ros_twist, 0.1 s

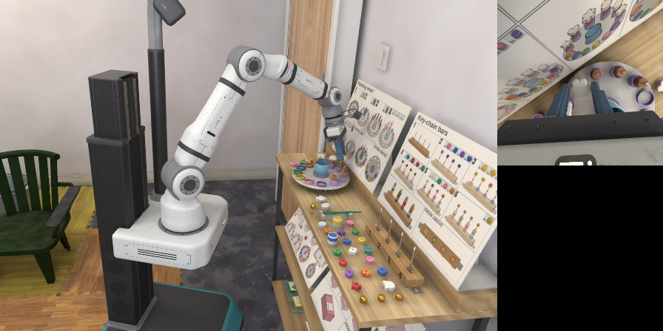R 579 361 102, 30 -7 -95, -21 -98 0, 34. Base. Camera 473 -1038 655, -16 90 -41, 98 18 2

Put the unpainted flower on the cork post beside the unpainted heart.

twist: {linear: {x: -0.009, y: 0.006, z: -0.006}, angular: {x: 0.00, y: 0.00, z: 0.00}}
gripper: {position: 0.028}
cmd_vel: {linear: {x: 0.000, y: 0.000}, angular: {z: 0.00}}
